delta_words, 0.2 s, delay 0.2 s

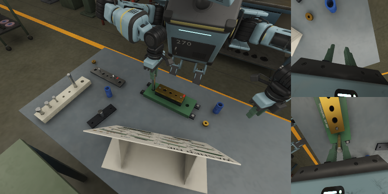R 33 518 535, 0 100 0, -54 0 -84, 17. L 432 519 308, -1 100 0, 97 1 26, 31. Base. Camera 650, -1 79 61, 100 2 0

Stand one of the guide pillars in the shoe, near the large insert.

R right 1 down 11 close 17 L right 0 B500500500
